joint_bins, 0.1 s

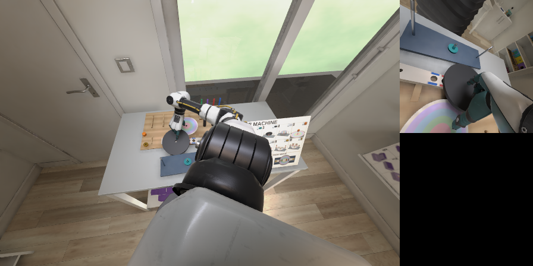R joints 4 52 78 80 -89 -104, 336 -504 871, 8 -16 -98, -3 99 -17, 64, tips 15 -8 124, 15 100 125, 6 43 74, -10 40 66, -21 39 60. Torso joints 455. Base. Head -67 53. Camera 19 -75 1549, 23 -55 -80, -92 -39 0

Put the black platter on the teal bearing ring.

128 128 130 128 128 129 173 128 128 128 128 128 128 128 128 128 128 128 128 128 128 128 128 128 128 128 128 128
